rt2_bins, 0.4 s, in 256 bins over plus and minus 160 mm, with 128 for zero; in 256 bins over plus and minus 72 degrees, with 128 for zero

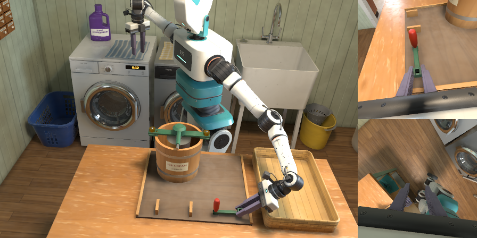R 300 -235 393, 0 0 -100, -95 -32 0, 46. L 190 697 38, 62 -33 -71, -46 -89 2, 22. Base. Camera 877 1492 1139, -37 -75 -55, -91 42 4

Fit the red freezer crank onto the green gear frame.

0 128 128 128 128 128 128 164 164 97 170 106 164 143 255 128 128 128
